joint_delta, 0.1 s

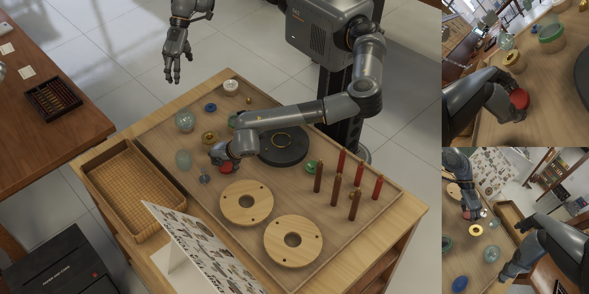R joints 100 73 -77 111 92 -61 35, 602 -102 271, 1 0 -100, 87 49 0, 96, tips 17 -13 122, 29 106 123, 6 107 125, -13 40 67. L joints 78 63 -82 88 122 -48 -48, 629 153 29, 2 -2 -100, -26 97 -2, 50, tips 17 -13 123, 27 -80 124, 6 -80 124, -13 -40 62. Torso joints 544. Base. Camera 1092 943 1173, -33 -57 -75, -81 58 -9

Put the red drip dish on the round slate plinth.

R500501500501500500501500t500500500i500500500m500500500r500500501 L509539503551497500522485t501483497i499511499m500510498r500500497 B500500500
